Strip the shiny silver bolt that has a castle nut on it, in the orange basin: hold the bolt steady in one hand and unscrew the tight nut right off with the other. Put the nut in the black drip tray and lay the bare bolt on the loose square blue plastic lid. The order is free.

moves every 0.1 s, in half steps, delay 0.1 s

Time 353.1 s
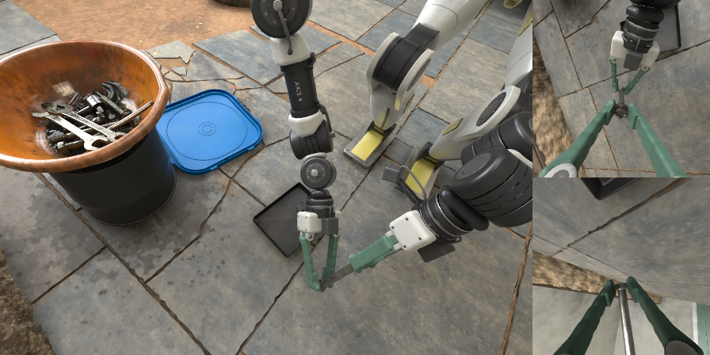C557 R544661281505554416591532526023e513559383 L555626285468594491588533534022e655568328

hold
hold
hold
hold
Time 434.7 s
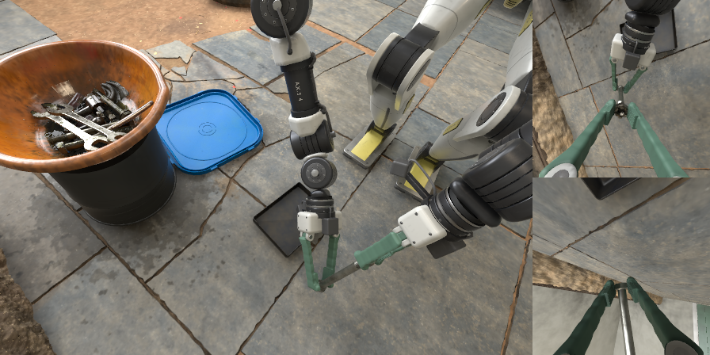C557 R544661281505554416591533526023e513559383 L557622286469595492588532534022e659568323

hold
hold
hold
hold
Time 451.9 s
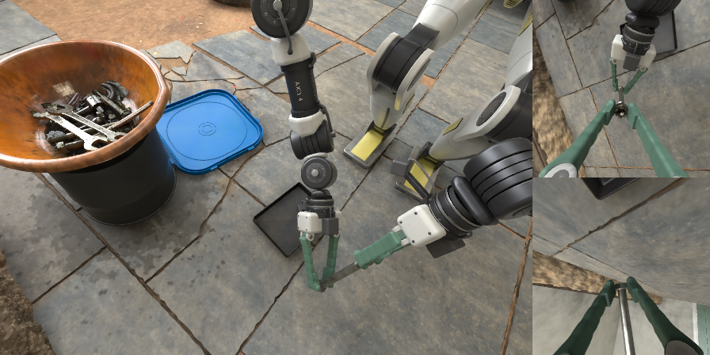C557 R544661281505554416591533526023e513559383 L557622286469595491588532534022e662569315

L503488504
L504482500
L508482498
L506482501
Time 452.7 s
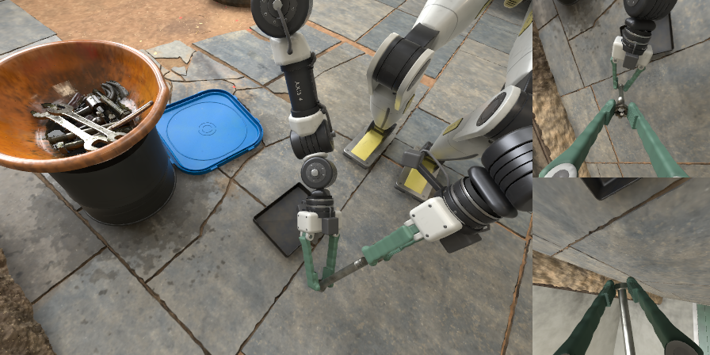C557 R543660283504554416591533525023e511558385 L558616286469595492588532534022e661569320

R445498559500516500500e469498545 L500504509502498501500
R434496571498518499500e470498556 L498512512504496500500
R429496578498520499500e472498560 L496516516506496501500
R425498580498522499500e474496561 L493516517506496501500
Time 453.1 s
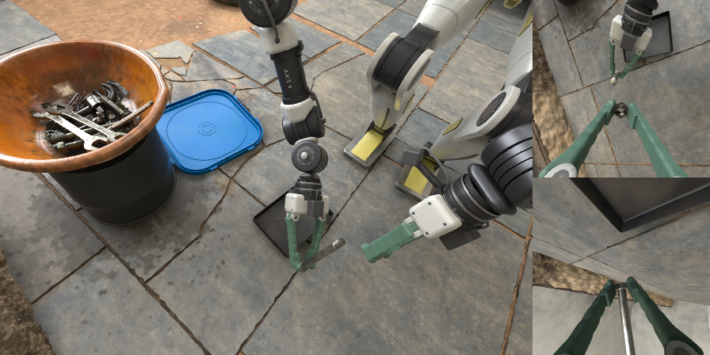C557 R531660296494554416594532514023e504558396 L558618288469595493588532536022e661568321

R426498578498522499500e479496559 L494520520506494501500
R428498579499522502500e483496557 L494524524508494502500
R427496581499522502500e486494556 L495524527508494502500
R430498583499522502500e487492554 L494526528510492503500
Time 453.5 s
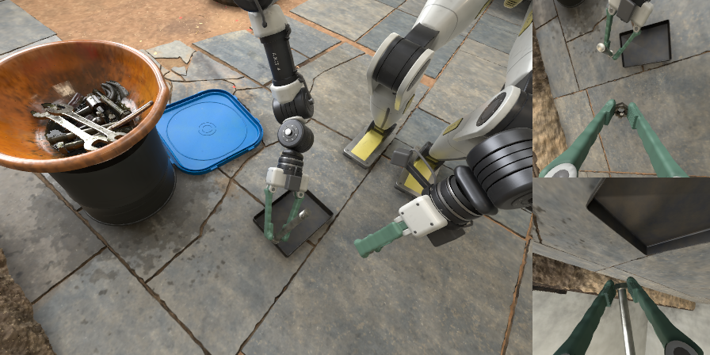C557 R515660313481554418595532499023e500556408 L557622293468595497586530541022e661568324

R429498582499520502500e490494552 L492528528510492503500
R434500585499520502500e493492551 L491528529511492501500e496500512
R435498588501520503500e494492549 L494526528509492500500e496500507
R438500589503520504500e497492548 L494528528511494501500e495498518
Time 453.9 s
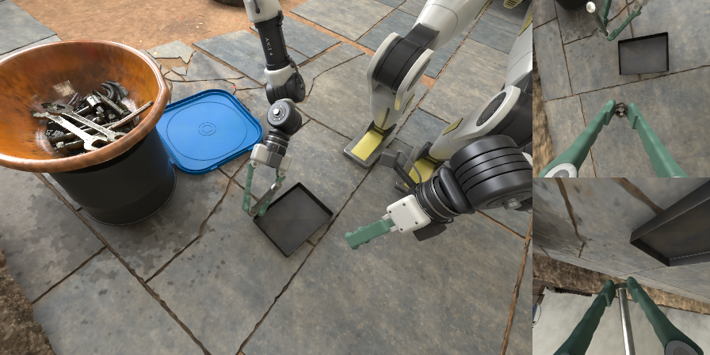C557 R500659331468553422593533484023e498554419 L555628299467594502583528548022e661568327

R440500590502518505500e498490546 L493526530510492503500e492498523
R443500594502518505500e499492545 L494528528509492500500e494498520
R445500593504518505500e500490543 L494528528509492500500e491498520
R447500594506518506500e502490542 L492526528511492501500e491496518
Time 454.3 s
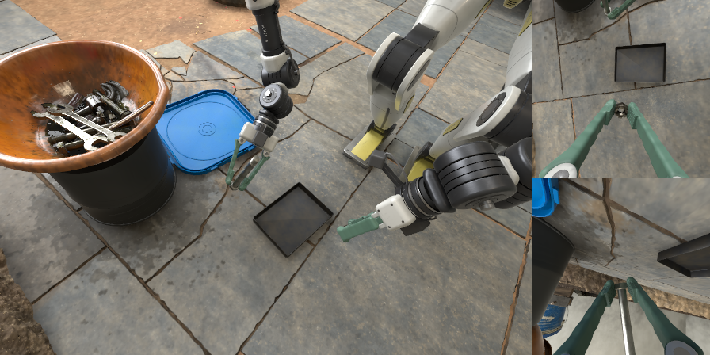C557 R489660348458554427590536474023e497553427 L554633304466594507580525554022e659568330

R451502596507518508500e504490539 L492526528511492501500e491496518
R451502599507516508500 L494528528509494500500e492498511
R451502599508516506500 L493528530509494500500e494500503
R454502598508516506500 L494526528511492501500e494500494
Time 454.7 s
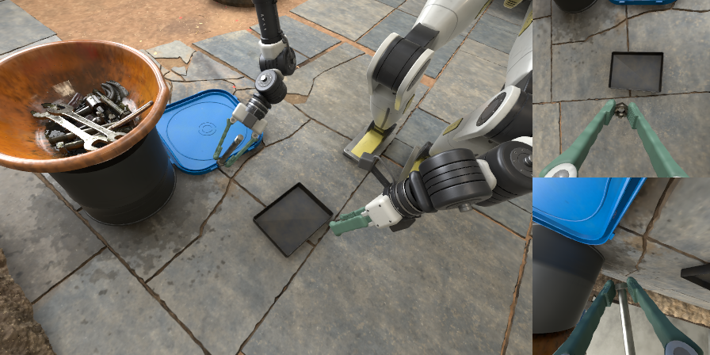C557 R477660372445555437583542464023e497550437 L552640311465593512577521561022e657567334

R452502597508518506500 L492526528511492501500e493502492
R451504599510516510500 L492526528511494501500e494502490
R453510600516512513500 L493528530512494499500e492502489
R454512594525506516500 L494528528512492499500e491502486
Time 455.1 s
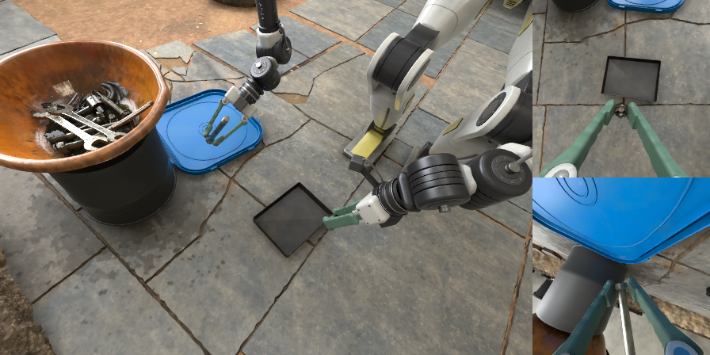C557 R467661392435555448576550459023e500549443 L551646317464592517573516566022e656568331

R456516586533502518500 L494526528512492499500e491502486
R463520578537498520500 L492526528510494499500e494500486
R468520567540496519500 L492528528509494500500e491502484
R472522556541494517500 L492528528509494500500e491500488
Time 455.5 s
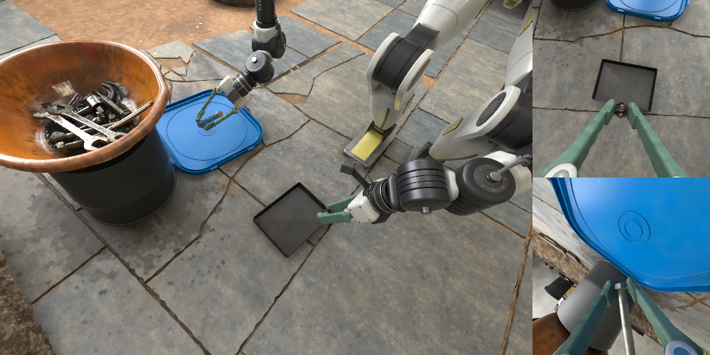C557 R459664408428556459569566470023e501549445 L549651322464591522570511571022e654568329

R474522548542492516500 L494530524510492499500e488500489
R478522545543490514500 L494530524510494499500e484500491
R476520544542490511500 L495532522507496499500e486500488
R477518542541490508500 L495534518506496501500e486500488
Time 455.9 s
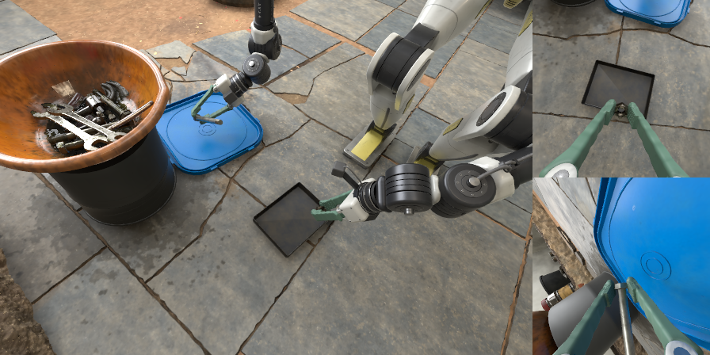C557 R453670421423558474560580501023e503551443 L548659329464589527566505575022e651568326

R483518536541492504500 L494534515506496501500e483500484
R487518529542494498500 L495536513505496498500e481498485
R489516521542494493500 L496536512e477498488
R489514517540492490500 L496536507503498499500
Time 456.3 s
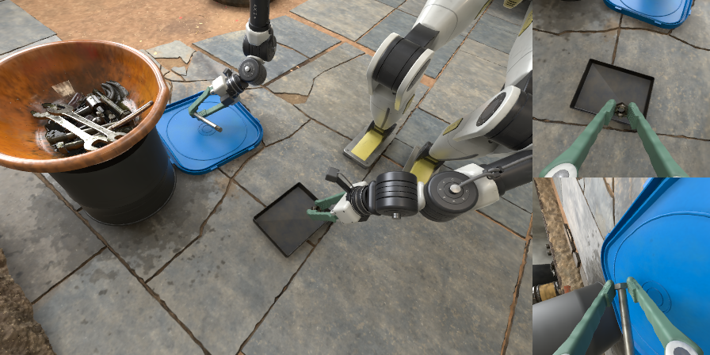C557 R449674428423562488557577530023e498549441 L546666332463588529564501577022e647568322

R492514514539492487500 L496536507
R492514514538494484500 L498534504
R495512509537494481500 L499532502
R495510509536494479500 L497526501
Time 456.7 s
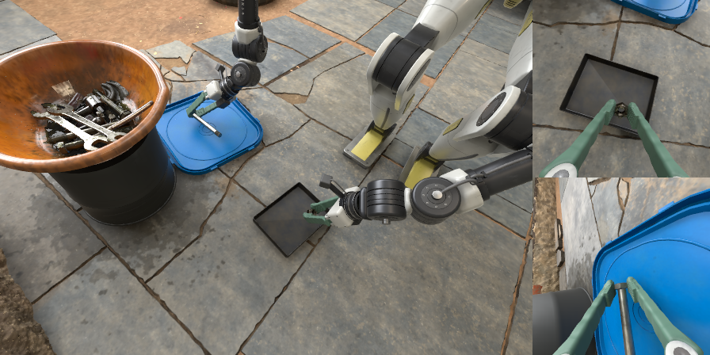C557 R447677431429570503561558554023e491544439 L546674333463588530564500577022e641567321

R497512510535492478500 L497522501
R495512509535492478500 L500520500
R498512508534492475500 L500516500
R495510504530494478500 L499512502
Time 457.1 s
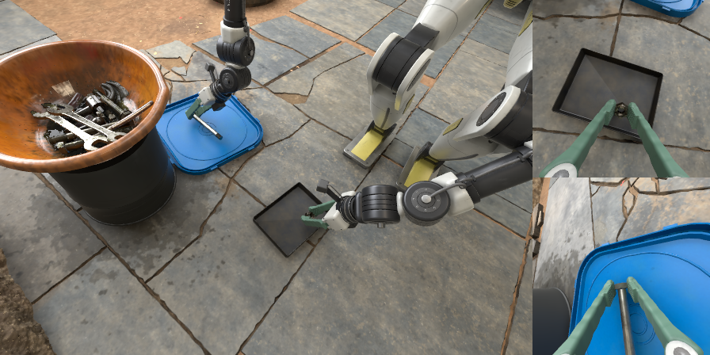C557 R446680433440577519563532570023e486542436 L546679333463588530564501577022e637566320

R497508505525494479500 L499510502
R500506504520494484500 L500510500
R500506504516496488500 L500508500
R499504502510498494500 L500506500
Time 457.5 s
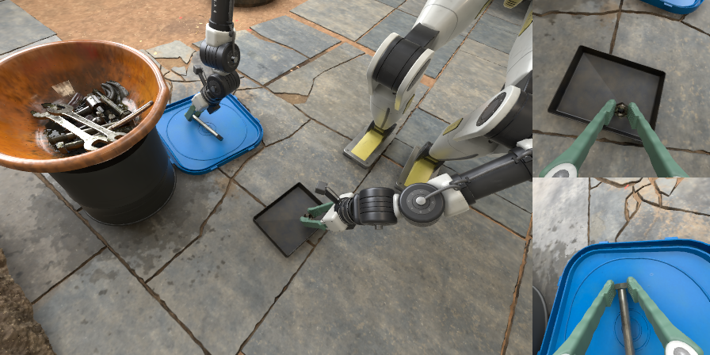C557 R446682434450581530563511577023e485542432 L546681334463588530564500577022e635565319

hold
hold
R500498500500500500500
hold
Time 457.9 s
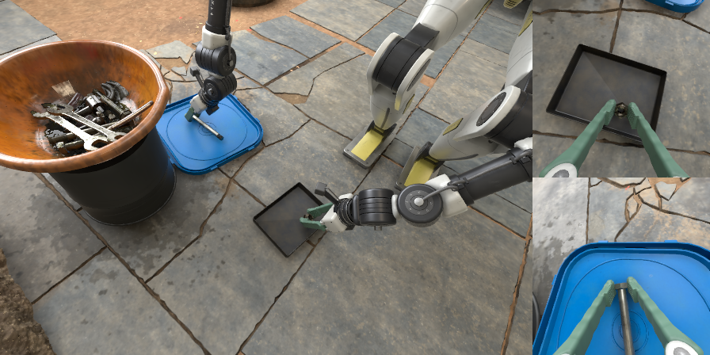C557 R446682434451581532563507577023e485542431 L545682334463588530564501577022e635565319

hold
hold
hold
hold
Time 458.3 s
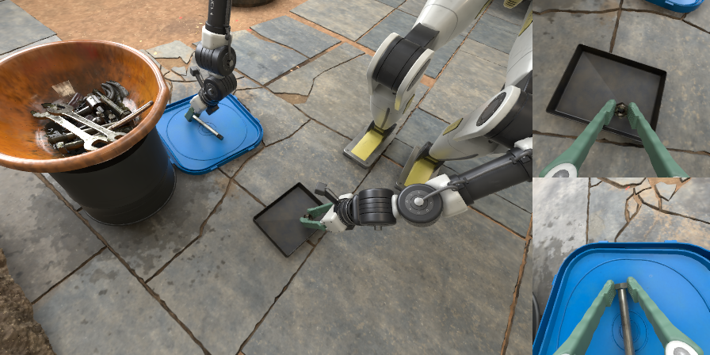C557 R446682434452581532563507577023e485542431 L545682334463588530564501577022e635565319

hold
hold
hold
hold
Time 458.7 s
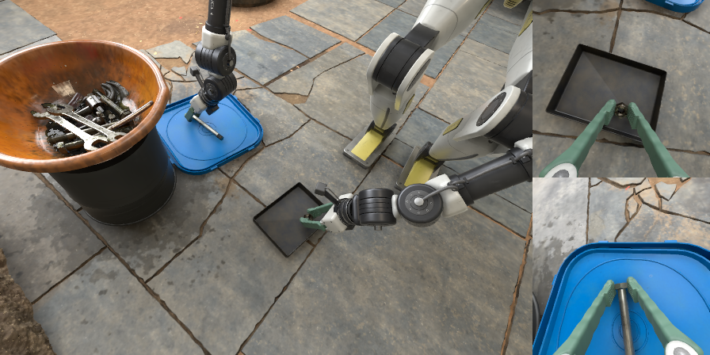C557 R446682434452581532563507577023e485542431 L545682334463588530564501577022e635565319

hold
hold
hold
hold
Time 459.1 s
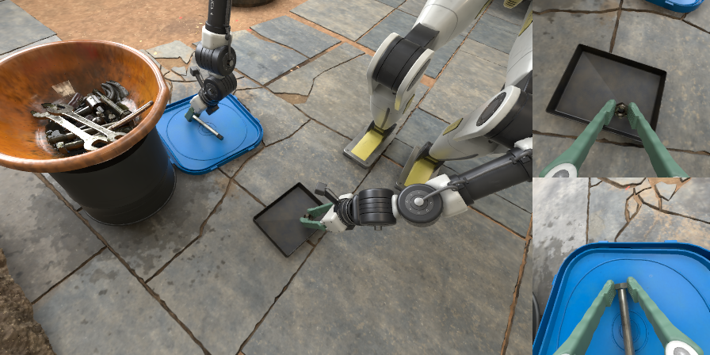C557 R446682434452581532563507577023e485542431 L545682334463588530564501577022e635565319

hold
hold
hold
hold
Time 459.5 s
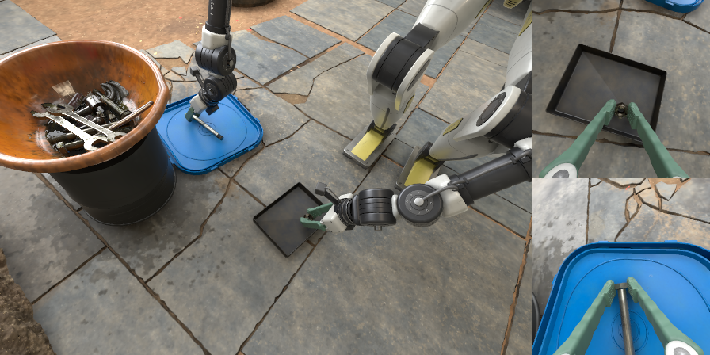C557 R446682434452581532563507577023e485542431 L545682334463588530564501577022e635565319

hold
hold
hold
hold
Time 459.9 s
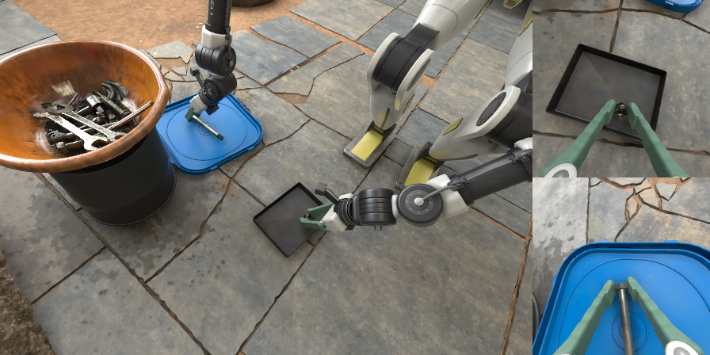C557 R446682434452581532563507577023e485542431 L545682334463588530564501577022e635565319

hold
R500500500
R500504500 L500504500
R500508500 L500508500
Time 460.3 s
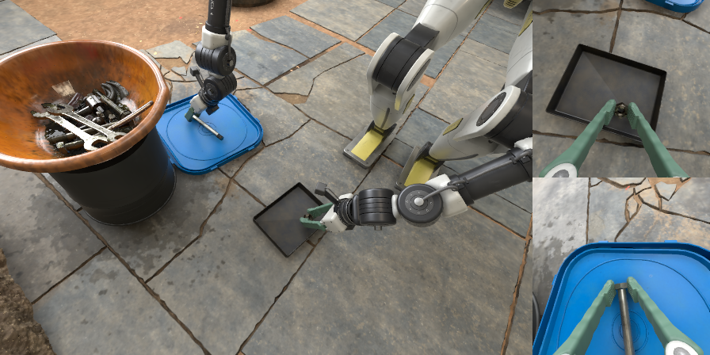C557 R446682434452582532563507577023e485542431 L545682334463588530564501577022e634565319

R500510500 L497510501
R500500500 L500498500
hold
hold
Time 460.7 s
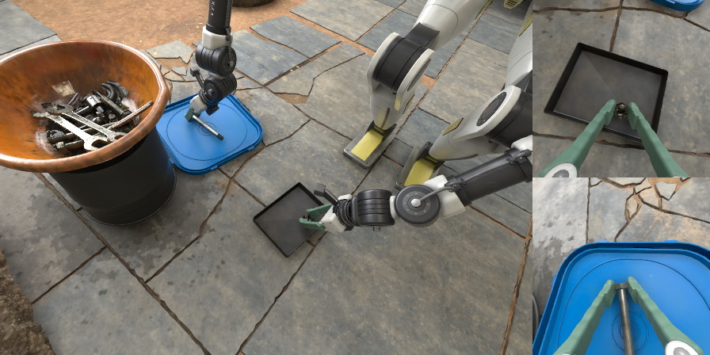C557 R446682434452581532563507577023e485542431 L546682333463588530564501577022e634565319

hold
hold
hold
hold
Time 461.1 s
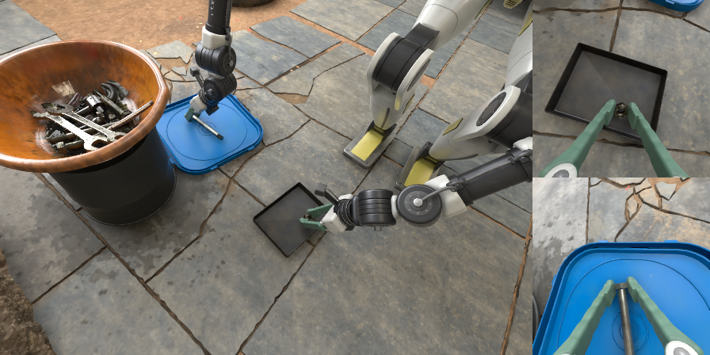C557 R446682434452581532563507577023e485543431 L546682334463588530564501577022e634565319

hold
hold
hold
hold
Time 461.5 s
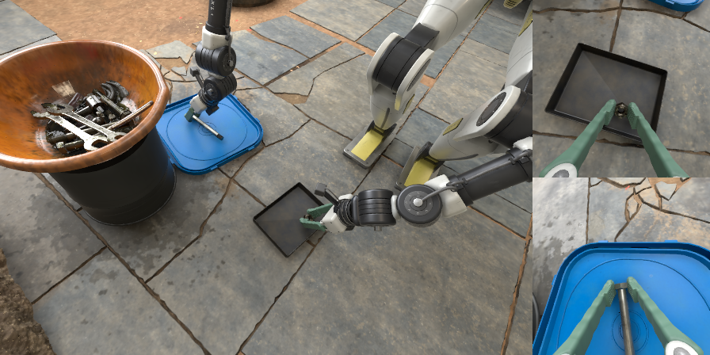C557 R446682434452581532563507577023e485543431 L546682334463588530564501577022e634565319

hold
hold
hold
hold
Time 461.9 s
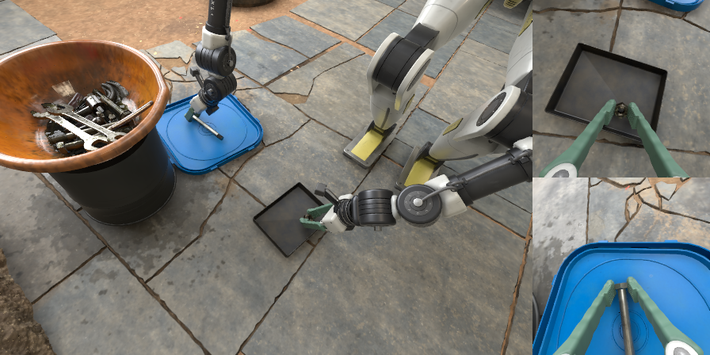C557 R446682434452581532563507577023e485542431 L546682334463588530564501577022e634565319

hold
hold
hold
hold
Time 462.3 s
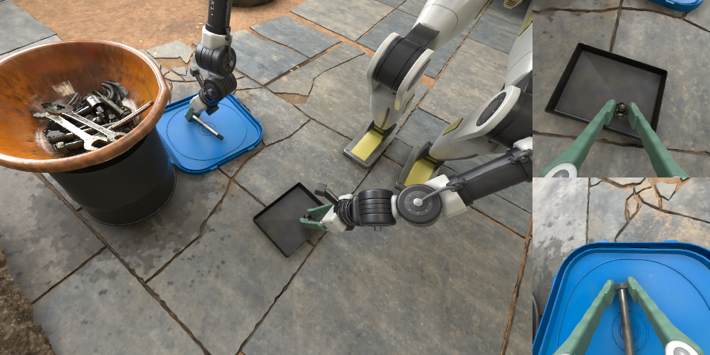C557 R446682434452581532563507577023e485542431 L546682334463588530564501577022e634565319

hold
L497504501
L497508501
L499510502
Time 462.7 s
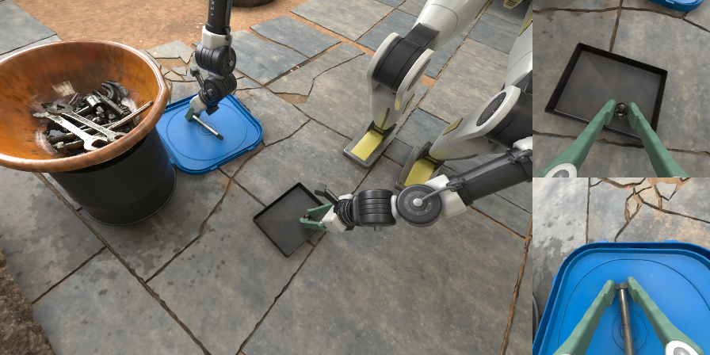C557 R446682434452581532563507577023e485542431 L545683334463588530564501577022e633565319

R500498500 L500500500
hold
hold
L500500500
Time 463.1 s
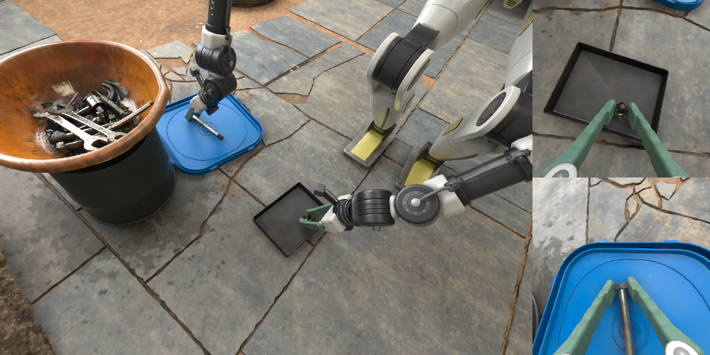C557 R446682434452581532563507577023e485542431 L545683334463588530564500577022e633565319

hold
hold
hold
hold
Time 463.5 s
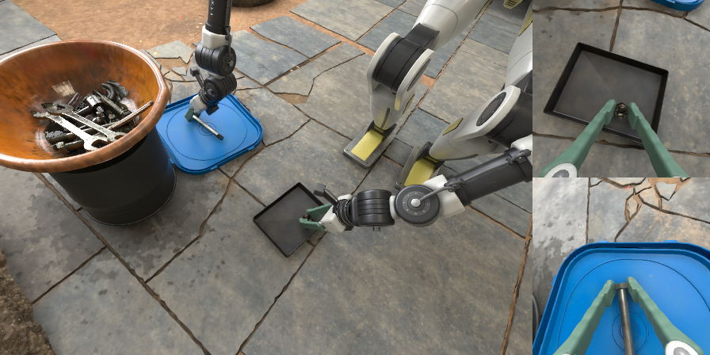C557 R446682434452581532563507577023e485542431 L545683334463588530564501577022e633565319

hold
hold
hold
hold
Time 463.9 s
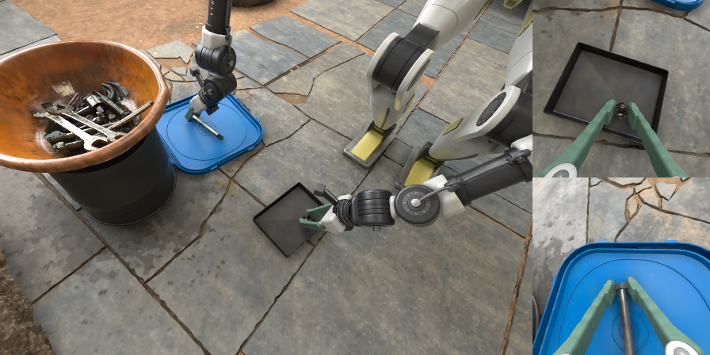C557 R446682434452581532563507577023e485542431 L545683334463588530564501577022e633565319

hold
R500500500500500500519 L500500500500500500517
hold
hold
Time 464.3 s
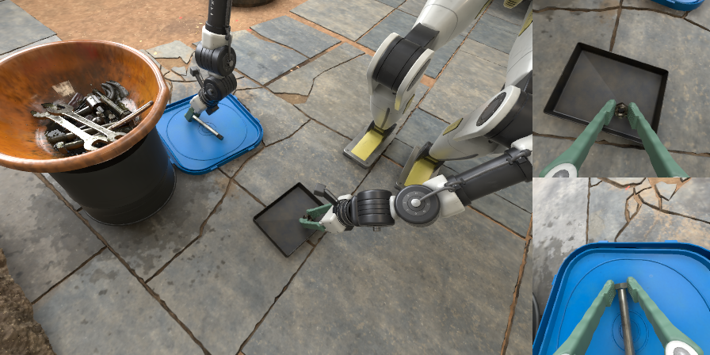C557 R446682434452581532563507577023e485542431 L545683334463588530564501577023e633565319

L500498500
hold
L500500500
hold
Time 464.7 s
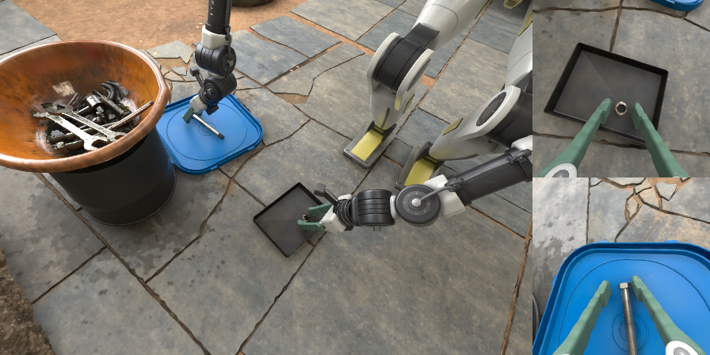C557 R446682434452581532563507577042e485542431 L545683334463588530564501577039e633565319

hold
L500498500
hold
R500492500 L503492499
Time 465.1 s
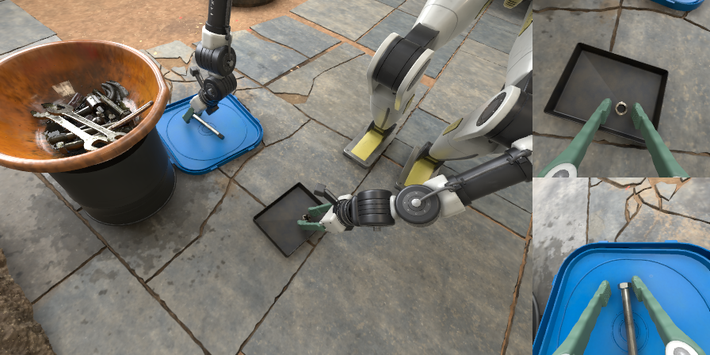C557 R446682434452581532563507577042e485542431 L545683334463588530564501577039e633565319

R503480499 L503480499
R505462496 L506462494500498500500
R508446493 L509442482502496501500
R517428489 L521430466501492503500
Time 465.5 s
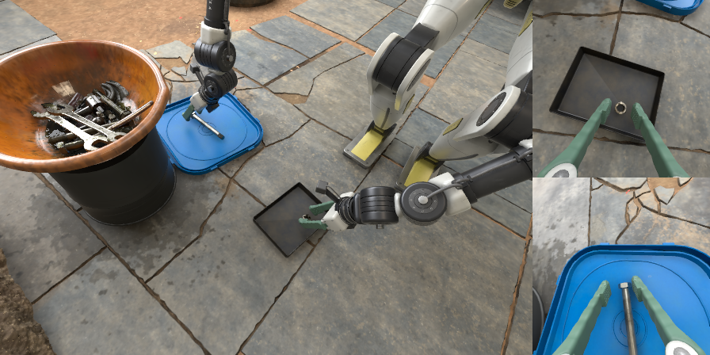C557 R447676434451581532563507578042e481536436 L546677333463588530563500578039e642567322

R528414481 L529428443502486505500e578510510
R539410473 L534434423503480506500e574506506
R546412470 L537442411502476508500e563504505
R550418470 L538448409504476509500e549500519
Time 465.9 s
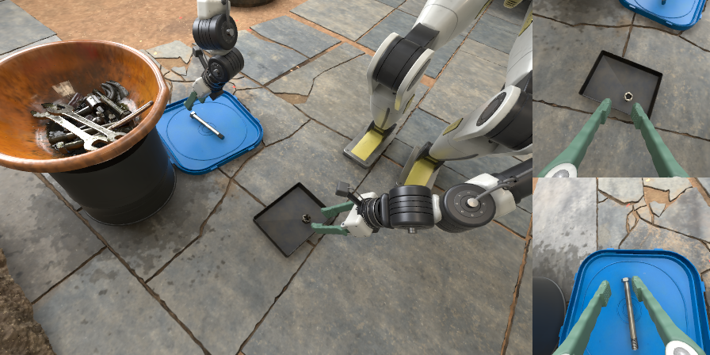C557 R453658429451582532563507578042e475524445 L552662320456586526554502584039e658568324

R550420470 L539450407504476509500e532498529
R542432473 L537448406506474510500e515496535
R531448480 L539448405506474510500e504496530
R520470488 L539450407506476510500e499498515
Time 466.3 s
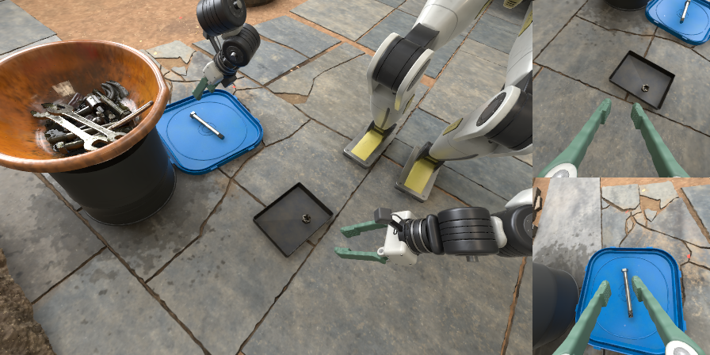C557 R463642423451582531563508578042e475521450 L560651300446582520537502593039e662568331

R509488496 L537452411506478510500e494500503
L532458424504480509500
L524468443503486506500
R500502500 L513480464503492504500
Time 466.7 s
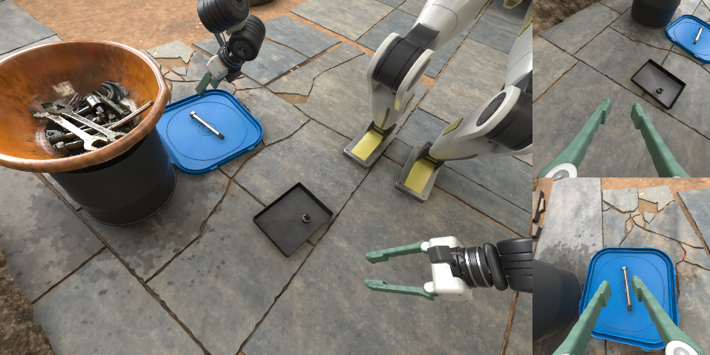C557 R465639422451581532563507578042e476522450 L568641283438577514522501597039e662568330

L504492484
hold
hold
hold
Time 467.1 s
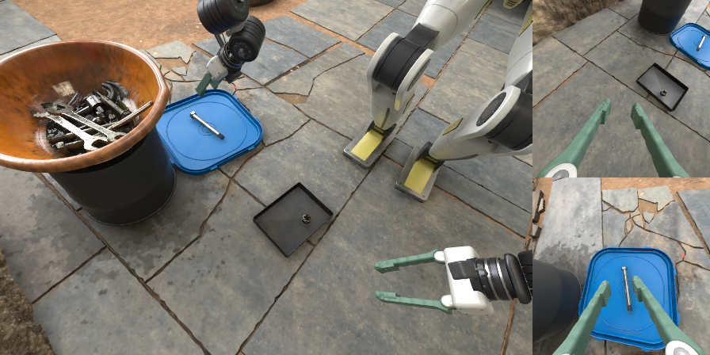C557 R465640422451581532563507577042e476522450 L569639279437577513520500598039e662568329

L500500500
hold
hold
hold
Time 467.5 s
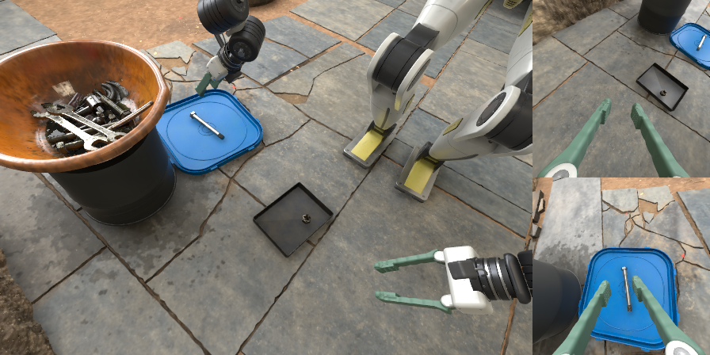C557 R465640422452581532563507577042e476522450 L569639279437577513520500598039e662568329

hold
hold
hold
hold
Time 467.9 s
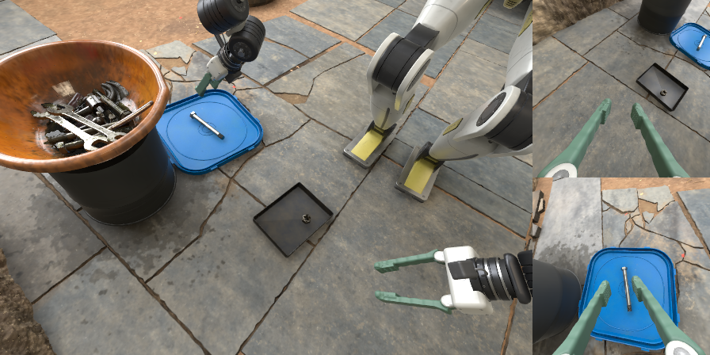C557 R465640422452581532563507577042e476522450 L569639279437577513520500598039e662568329

hold
hold
hold
hold
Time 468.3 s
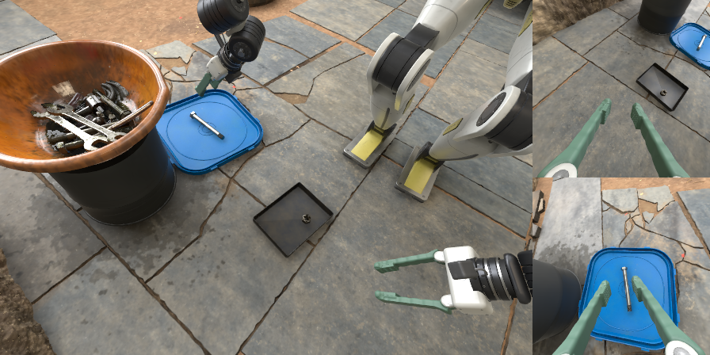C557 R465640422452581532563507577042e476522450 L569639279437577513520500598039e662568329

hold
hold
hold
hold
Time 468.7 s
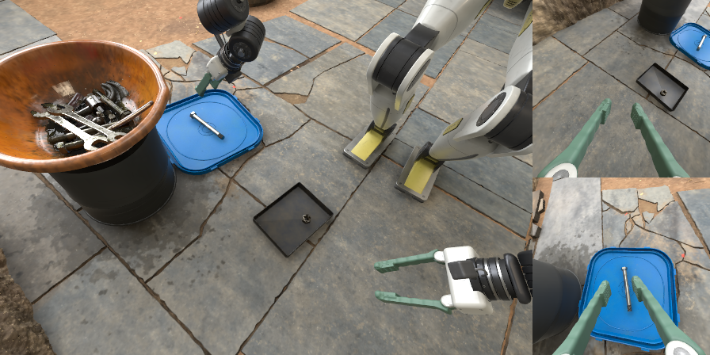C557 R465640422452581532563507577042e476522450 L569639279437577513520500598039e662568329

hold
hold
hold
hold
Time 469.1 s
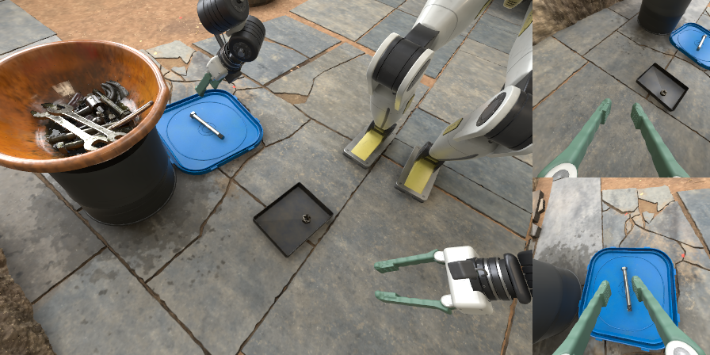C557 R465640422452581532563507577042e476522450 L569639279437577513520500598039e662568329

hold
hold
hold
hold
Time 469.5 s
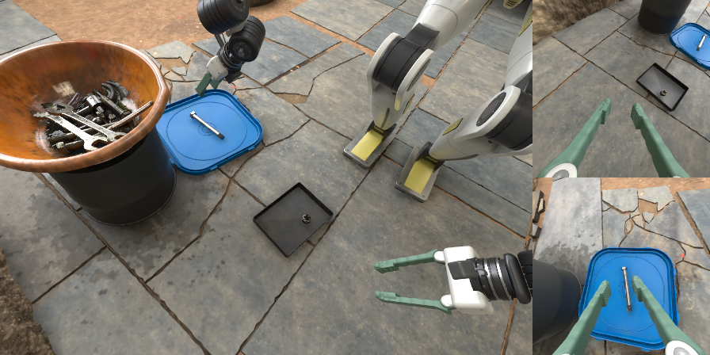C557 R465640422452581532563507577042e476522450 L569639279437577513520500598039e662568329

hold
hold
hold
hold
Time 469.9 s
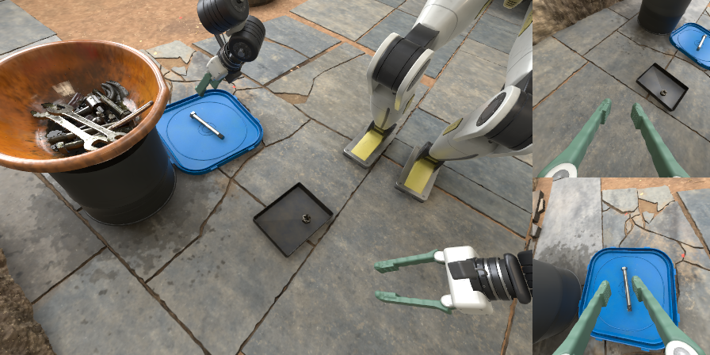C557 R465640422452581532563507577042e476522450 L569639279437577513520500598039e662568329

hold
hold
hold
hold
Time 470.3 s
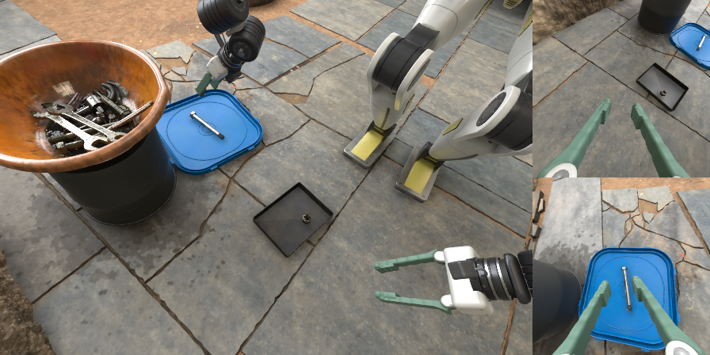C557 R465640422452581532563507577042e476522450 L569639279437577513520500598039e662568329

hold
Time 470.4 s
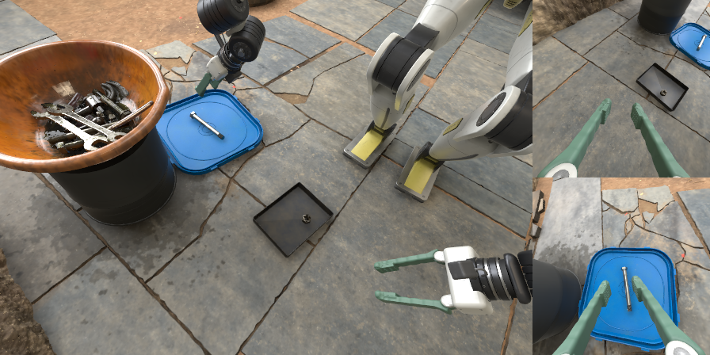C557 R465640422452581532563507577042e476522450 L569639279437577513520500598039e662568329

hold
hold
hold
hold
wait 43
done
